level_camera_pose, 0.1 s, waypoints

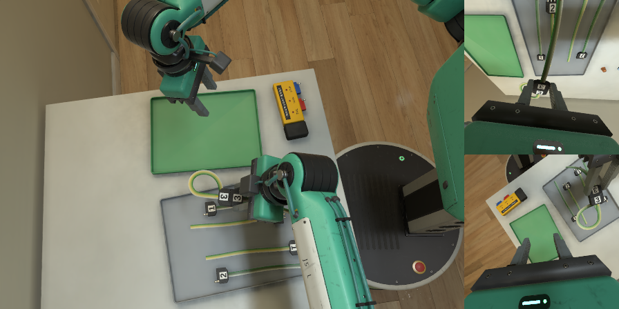R -66 653 342, 29 95 -7, -24 0 -97, 50. L -1 729 160, -48 87 4, -9 0 -100, 34. Camera 926, -2 95 32, 100 2 0
R483663336529595493476500403050 L500682290452587504491500400034

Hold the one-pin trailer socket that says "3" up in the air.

R487665326539591487467500406050 L503681300453587511476500403000
